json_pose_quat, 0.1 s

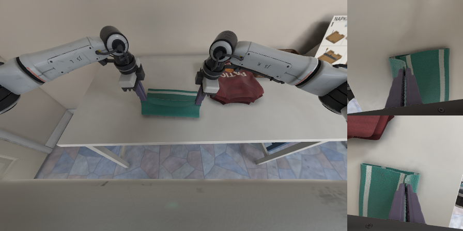R 502 -115 897, 10 8 -99, -99 5 -10, 5. L 523 144 901, 9 -10 -99, 99 -5 9, 5. Base. Head 0 56. Camera 141 0 1311, 56 0 -83, 0 -100 0
{"right": {"position": [0.502, -0.115, 0.897], "rotation": [0.066, -0.689, 0.721, -0.004], "gripper": 0.005}, "left": {"position": [0.523, 0.144, 0.901], "rotation": [0.064, 0.725, 0.685, -0.001], "gripper": 0.005}, "base": [0.000, 0.000, 0.000], "head": [0.001, 0.975]}

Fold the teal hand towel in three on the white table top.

{"right": {"position": [0.522, -0.115, 0.894], "rotation": [0.072, -0.689, 0.721, -0.010], "gripper": 0.000}, "left": {"position": [0.544, 0.144, 0.897], "rotation": [0.070, 0.725, 0.685, 0.005], "gripper": 0.000}}
